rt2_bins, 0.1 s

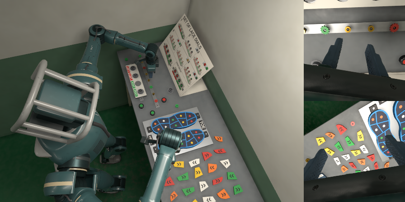R 404 -104 308, 0 0 -100, 0 100 0, 110. L 369 457 77, 0 0 -100, 0 100 0, 44. Base. Camera 317 -295 1156, 4 45 -89, 100 -4 3

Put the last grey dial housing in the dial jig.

0 128 128 128 128 128 128 0 142 118 128 128 128 128 153 128 128 128
